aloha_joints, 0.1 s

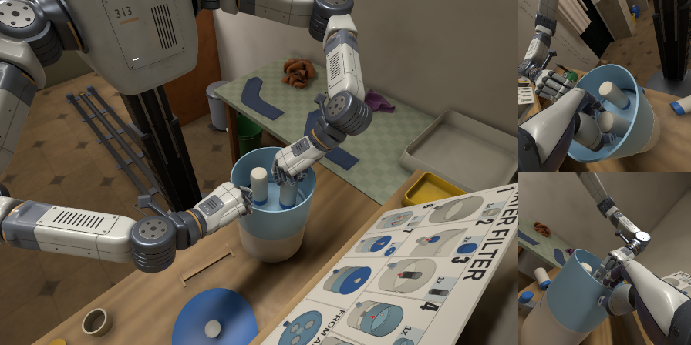R joints 57 46 -75 89 142 -47 -87, 514 -65 267, 0 57 -82, 0 82 57, 0, tips 15 37 123, 24 53 125, 6 52 125, -10 43 56, -22 42 51. L joints 82 30 -97 77 124 -70 -85, 529 78 252, 0 -1 -100, 53 85 0, 25, tips 14 -19 124, 14 -72 125, 7 -45 63, -10 -43 56, -22 -42 51. Torso joints 864. Base. Camera 803 -268 781, -49 44 -75, 68 73 -2
[1.427, 0.521, -1.697, 1.336, 2.158, -1.226, -1.492, 0.26, 0.014, -0.019, 0.124, 0.014, -0.072, 0.125, 0.007, -0.045, 0.063, -0.010, -0.043, 0.056, -0.022, -0.042, 0.051, 0.988, 0.802, -1.307, 1.548, 2.471, -0.829, -1.515, 0.00, 0.015, 0.037, 0.123, 0.024, 0.053, 0.125, 0.006, 0.052, 0.125, -0.010, 0.043, 0.056, -0.022, 0.042, 0.051, 0.864, 0.000, 0.000, 0.000]

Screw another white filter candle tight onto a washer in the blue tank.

[1.438, 0.359, -1.717, 1.138, 2.159, -1.534, -1.901, 0.10, 0.017, -0.044, 0.118, 0.018, -0.048, 0.118, 0.007, -0.045, 0.063, -0.010, -0.044, 0.055, -0.022, -0.042, 0.051, 0.982, 0.800, -1.302, 1.543, 2.477, -0.831, -1.525, 0.00, 0.017, 0.054, 0.117, 0.021, 0.044, 0.122, 0.005, 0.043, 0.119, -0.010, 0.042, 0.056, -0.021, 0.042, 0.051, 0.865, 0.000, 0.000, 0.000]
